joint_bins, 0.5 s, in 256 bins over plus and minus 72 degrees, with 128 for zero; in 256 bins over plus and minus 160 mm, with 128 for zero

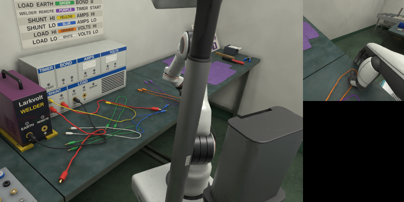R joints 22 25 108 -77 60 142, 566 -383 10, 38 -29 -88, -62 -79 -1, 15, tips 24 41 155, 24 92 157, 9 62 102, -14 58 90, -30 56 83. Torso joints 410. Base. Camera -440 486 717, 75 -44 -49, -47 -88 8

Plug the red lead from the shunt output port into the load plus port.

118 124 117 135 161 118 31 128 129 127 129 127 127 128 128 130 128 127 131 128 128 128 128 128 128 128
